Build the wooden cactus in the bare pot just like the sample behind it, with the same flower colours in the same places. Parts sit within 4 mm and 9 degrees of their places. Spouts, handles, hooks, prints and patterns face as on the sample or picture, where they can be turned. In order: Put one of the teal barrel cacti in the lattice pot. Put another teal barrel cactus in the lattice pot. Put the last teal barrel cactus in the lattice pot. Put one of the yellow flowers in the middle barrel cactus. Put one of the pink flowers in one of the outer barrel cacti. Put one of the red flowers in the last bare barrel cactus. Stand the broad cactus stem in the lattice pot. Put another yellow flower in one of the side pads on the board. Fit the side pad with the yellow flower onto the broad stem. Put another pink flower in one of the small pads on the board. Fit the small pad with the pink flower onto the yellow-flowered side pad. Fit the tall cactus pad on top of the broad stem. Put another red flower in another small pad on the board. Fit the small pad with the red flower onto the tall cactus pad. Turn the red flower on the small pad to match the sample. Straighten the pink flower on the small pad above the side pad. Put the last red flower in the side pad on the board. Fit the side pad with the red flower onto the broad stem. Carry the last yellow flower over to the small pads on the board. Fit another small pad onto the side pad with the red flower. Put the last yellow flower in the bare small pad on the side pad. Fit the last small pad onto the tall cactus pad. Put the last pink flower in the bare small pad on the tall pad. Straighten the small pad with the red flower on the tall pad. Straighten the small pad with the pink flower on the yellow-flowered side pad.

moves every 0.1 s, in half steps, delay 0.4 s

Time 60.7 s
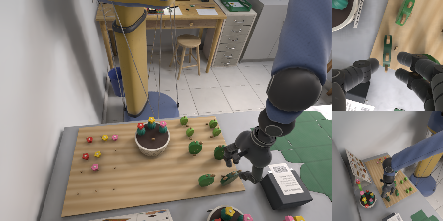C549 R567651319500600500457500590027t500475677i515524678m485524678e590500406

hold
R496514501
R494534499
R496556501
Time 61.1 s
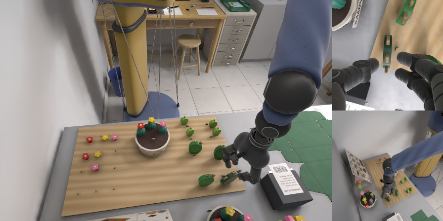C549 R567652319501600500457500590027t500475677i515524678m485524678e590501405

R498566501
R499554503
R498532504
hold
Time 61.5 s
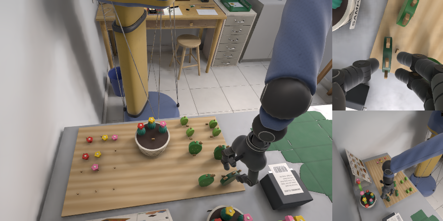C549 R566658318501600500457500590027t500475677i515524678m485524678e590504404

R498500504
hold
hold
Rt500505500i500496500m500495500
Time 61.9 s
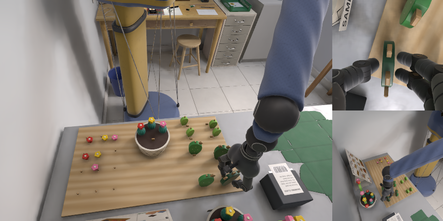C549 R566668318501600500457500590027t500475677i515524678m485524678e588513403

hold
R498496504t500505500i500496500m500495500
Rt500505500i500496500m500495500
Rt500505500i500496500m500495500
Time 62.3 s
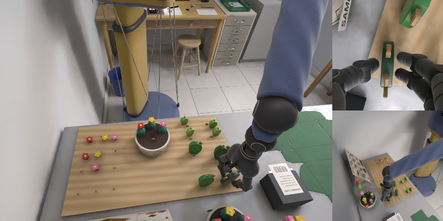C549 R566668318501600500457501590027t500475677i515524678m485524678e588514403

Rt500505500i500496500m500495500
Rt500501499i500499500m500499499
Rt500509496i500495498m500494497
Rt500517492i500489495m500488494
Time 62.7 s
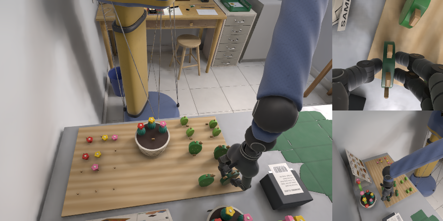C549 R566668318501600500457501590015t500481677i515519678m485518678e588514403

Rt500522490i500484493m500483493
Rt500520491i500485494
hold
hold
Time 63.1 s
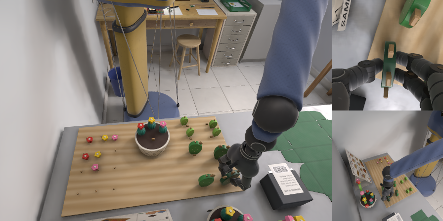C549 R566668318501600500457501590012t500483676i515518678m485516678e588514403

hold
hold
R499494503
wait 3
R498468504500502500500
R496438505
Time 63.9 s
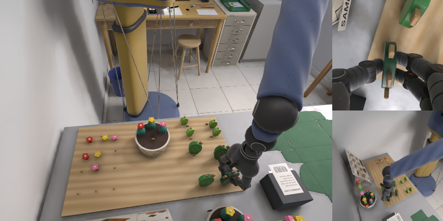C549 R566668318501600500457501590010t500484676i515517677m485516678e588514403

R487412509500504500500
R471402515500506500500e497432499
R451406524503508501500e497436499
R431422531503508501500e492448496
R416440537503508501500
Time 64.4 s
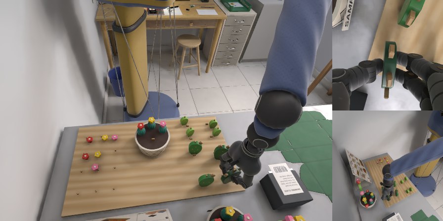C549 R566662319501600500458501591010t500484676i515517677m485516678e589509404

R404460545504508502500
R403474546502508503500
R401490547501508502500
R399498548501508502500
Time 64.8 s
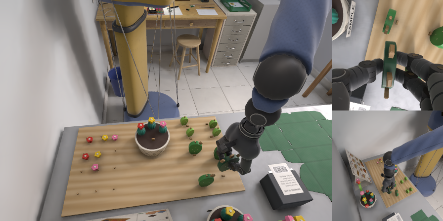C549 R559646322501600500461500592010t500484676i515517677m485516678e590494406

R398504549503508501500
R399508548503508501500e473518461
R400506545503508501500e471518459
R398504546502508503500e470522460
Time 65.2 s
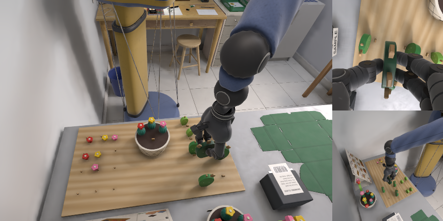C549 R537639332501600501468499595010t500484676i515517677m485516678e589490405

R399502548502508503500
R404500547501508502500
R410502543501508502500
R440516529503506501500
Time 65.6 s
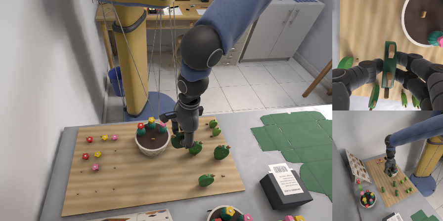C549 R516641342501600503473498596010t500484676i515517677m485516678e584493398

R471528515
R490520507
R498506504
hold
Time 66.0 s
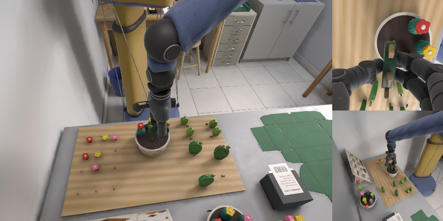C549 R495642352500600503479497598010t500484676i515517677m485516678e577497390

hold
R499500503497500499500
R501504504
R501506504497500499500
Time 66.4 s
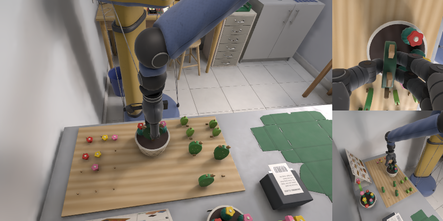C549 R492647353500600504480496598010t500484676i515517677m485516678e575501387

R499506503
R499506503
R498506501
R499506503
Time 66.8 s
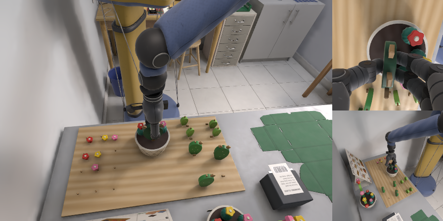C549 R492647354500600503480497598010t500484676i515517677m485516678e575501387

hold
hold
hold
R498510501502500499500
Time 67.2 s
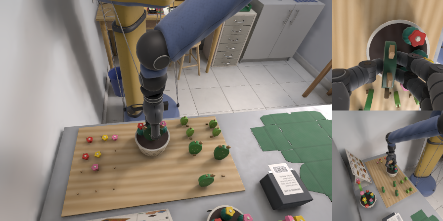C549 R492649354500600503480497598010t500484676i515517677m485516678e575502387

R498518501
R499520503502500499500
R499520503
hold
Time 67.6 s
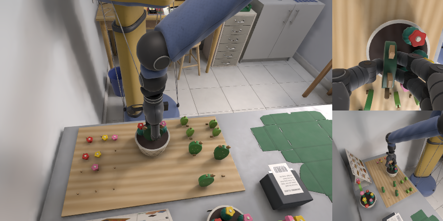C549 R492649354500600503480497598010t500484676i515517677m485516678e575503387

hold
hold
R499504503t500510496i500492497m500492497
R499502503t500500501i500499500m500499500
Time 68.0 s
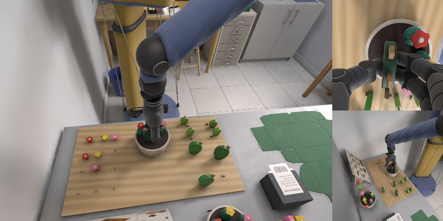C549 R492652353501600504480496598010t500484676i515517677m485516678e574505386

R499500503t500498500i500501500m500501500
R498498504t500497500i500502500m500502500
R498494504t500497499i500503500m500503500
R498488504t500497500i500504500m500503500
R498466504t500497500i500503500m500503500
R494442502t500497500i500501500m500503500
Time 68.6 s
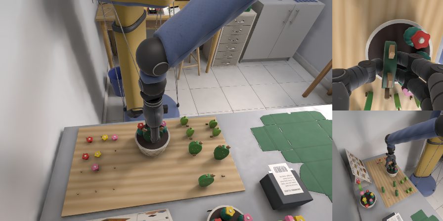C549 R492652353501600504480496598013t500482677i515519678m485517678e574505386

R483420500500506500500t500497500
R463412496498512501500e478442486
R432432489498514501500e455460463
R405464483499516498500i500501500e435492441
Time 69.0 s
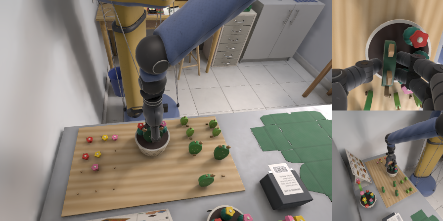C549 R492649354501600504480496598020t500479676i515522677m485521678e575503387

R393500479499516498500e419520429
R390520479498516501500
R398534483498516501500
R404542484498516501500
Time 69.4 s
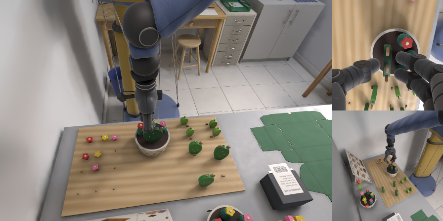C549 R484634352500600503487497599024t500476676i515522677m485523678e571491384

R408552486497518499500
R412560486497518499500
R418568487498516501500
R426576488498516501500
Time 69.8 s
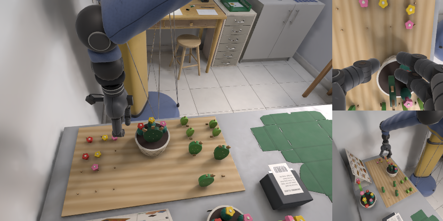C549 R462637347501600502499498600025t500476676i515523678m485523678e553497370

R440582491496516501500
R457584494496514501500
R477568499498510501500
R491550501498506501500
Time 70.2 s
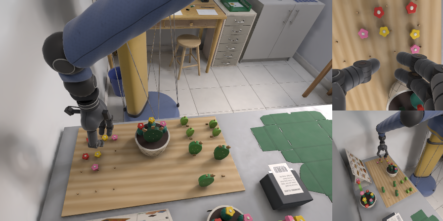C549 R446649344501600502510498599025t500476676i515523678m485523678e534506359

R499524503
hold
R499496503
hold
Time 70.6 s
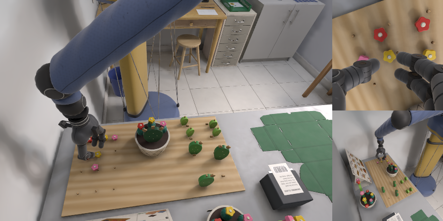C549 R434668342501600500522499598025t500476676i515523678m485523678e519515353

hold
hold
R499498503
R499500503
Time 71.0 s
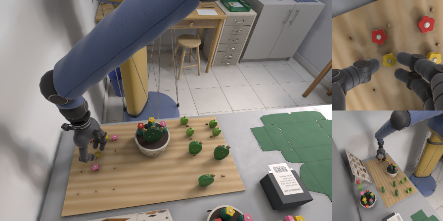C549 R434672342501600500523500597025t500476676i515523678m485523678e518517353

hold
hold
hold
R499510503
R499522503
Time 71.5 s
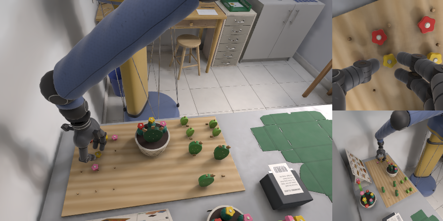C549 R434672342501600500523500597025t500476676i515523678m485523678e518517353

R499524503
R499518503
R499508503
R499500503
hold
